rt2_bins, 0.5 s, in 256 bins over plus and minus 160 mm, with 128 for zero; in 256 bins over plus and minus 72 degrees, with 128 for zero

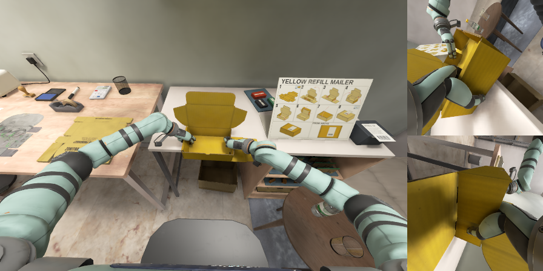R 524 -117 39, 83 4 -55, -2 100 5, 0, tips 12 33 104, 17 43 105, 3 43 105. L 519 98 17, 27 -2 -96, 6 100 0, 16, tips 13 -27 103, 18 -55 104, 3 -55 104. Base. Head 1 47. Camera 103 3 574, 64 2 -77, 2 -100 0

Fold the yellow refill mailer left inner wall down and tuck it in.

0 128 128 128 128 128 128 255 128 128 128 128 128 128 128 128 128 128 133 130 99 130 128 255 128 128 128 128 128 128 128 128 128 128 128 128 128 128
